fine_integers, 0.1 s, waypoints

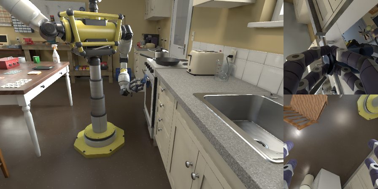R 385 -813 1337, 0 0 -100, 0 100 0, 202, tips 29 -117 235, 29 116 235, -29 116 235, -29 -116 235. L 182 465 705, 79 23 57, 13 85 -52, 0, tips 29 7 235, 29 -11 236, -29 -10 236, -29 15 236. Camera 1513 -587 1246, -73 57 -38, 61 79 3
38454,-81300,133732,-6,31408,3,20170,2948,-11664,23463,2948,11639,23471,-2948,11639,23471,-2948,-11642,23470,18238,46465,70451,-4500,8577,-3668,0,2947,742,23504,2948,-1147,23576,-2948,-1000,23615,-2948,1464,23592

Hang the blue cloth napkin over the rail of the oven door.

38464,-81309,133663,-6,31418,-4,20170,2948,-11659,23465,2948,11634,23473,-2948,11634,23473,-2948,-11634,23473,18349,46638,70133,-4418,8732,-3355,0,2947,-1287,22462,2948,1839,22027,-2948,2215,22006,-2948,-1856,22008
